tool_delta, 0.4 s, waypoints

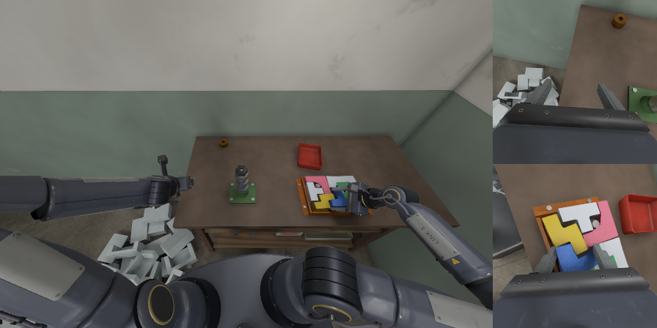R 362 642 341, -39 82 41, 24 -34 91, 70. L -260 583 388, -7 77 64, 99 0 12, 90. Camera 700, 0 77 63, 100 0 0

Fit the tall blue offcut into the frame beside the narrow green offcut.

R499499503501490501499 L500500500500500500500
